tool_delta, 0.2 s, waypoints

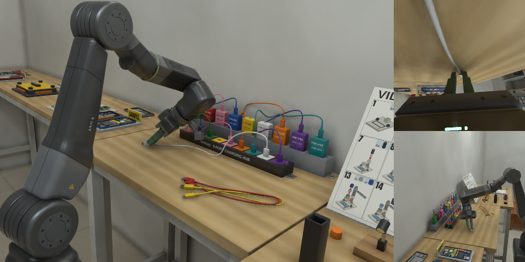R -130 364 1060, -66 71 25, -35 0 -94, 14. Base. Camera 385, 1 29 96, 100 -4 0

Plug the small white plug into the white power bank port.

R500501500500500500500 B500500500
